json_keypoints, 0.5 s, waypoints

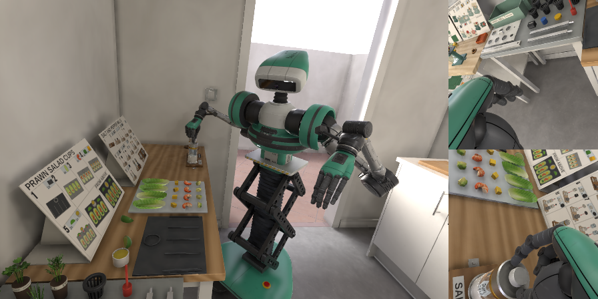R 133 -490 952, 0 0 -100, 97 23 0, 12, tips 2 28 124, 28 64 126, 6 44 72, -10 41 63, -21 40 58. L 371 386 1064, 0 0 -100, -100 0 0, 96, tips 15 12 123, 21 -106 124, 4 -106 125, -13 -107 122, -28 -104 102. Base. Camera 1052 570 1397, -71 -62 -33, -68 73 10
{"right": {"points": [133.0, -489.8, 1071.6, 118.1, -493.4, 951.6, 148.8, -486.1, 951.7], "thumb": [2.4, 27.8, 124.5], "index": [28.0, 64.5, 125.6], "middle": [6.3, 44.4, 72.1], "ring": [-10.1, 41.4, 63.3], "little": [-21.3, 40.4, 57.7]}, "left": {"points": [370.7, 385.7, 1184.1, 312.6, 385.6, 1064.1, 428.6, 385.6, 1064.0], "thumb": [15.1, 12.0, 123.1], "index": [21.1, -105.7, 124.2], "middle": [4.0, -106.2, 125.3], "ring": [-12.5, -106.9, 121.5], "little": [-28.1, -104.4, 102.2]}, "base": [0.0, 0.0, 0.000]}

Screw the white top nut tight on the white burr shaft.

{"right": {"points": [133.1, -489.8, 1071.7, 123.7, -492.0, 951.6, 143.2, -487.4, 951.7], "thumb": [7.5, 40.0, 123.8], "index": [24.4, 52.8, 123.9], "middle": [6.3, 44.3, 72.1], "ring": [-10.2, 41.4, 62.6], "little": [-20.9, 40.5, 57.9]}}
